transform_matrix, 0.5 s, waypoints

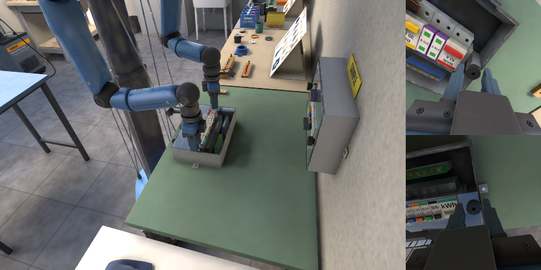R 387 -41 97, 0 0 -100, 51 -86 0, 33. L 252 193 96, 0 0 -100, -80 60 0, 33. Base. Camera 925 -433 738, -58 47 -67, 68 73 -8
right matrix: 0.861 0.509 -0.001 0.387 0.509 -0.861 0.003 -0.041 0.000 -0.003 -1.000 0.097; gripper: 0.033
left matrix: -0.600 -0.800 -0.002 0.252 -0.800 0.600 0.000 0.193 0.001 0.002 -1.000 0.096; gripper: 0.033
base: 0.000 0.000 0.000

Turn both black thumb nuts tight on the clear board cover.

right matrix: 0.861 0.509 0.007 0.387 0.509 -0.861 0.008 -0.058 0.010 -0.003 -1.000 0.154; gripper: 0.060
left matrix: -0.599 -0.801 -0.002 0.239 -0.801 0.599 -0.001 0.202 0.002 0.001 -1.000 0.154; gripper: 0.060
